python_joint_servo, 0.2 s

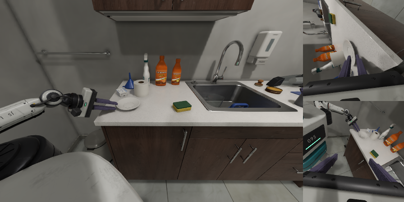R joints 92 37 -42 102 -59 90 -30, 374 -38 268, -5 76 -65, 95 24 21, 128. L joints 97 142 -95 124 -68 38 -122, 319 556 38, 86 -2 -52, -52 0 -86, 20. Torso joints 277. Camera 133 64 359, 60 61 -52, 71 -70 0
right.servo_j([1.600, 0.644, -0.733, 1.773, -1.027, 1.571, -0.530])
right.gripper.move(0.128)
left.servo_j([1.693, 2.476, -1.659, 2.158, -1.184, 0.668, -2.126])
left.gripper.move(0.020)
torso.move(0.277)

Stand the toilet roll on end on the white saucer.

left.servo_j([1.630, 2.467, -1.530, 2.161, -1.145, 0.703, -1.991])
left.gripper.move(0.037)
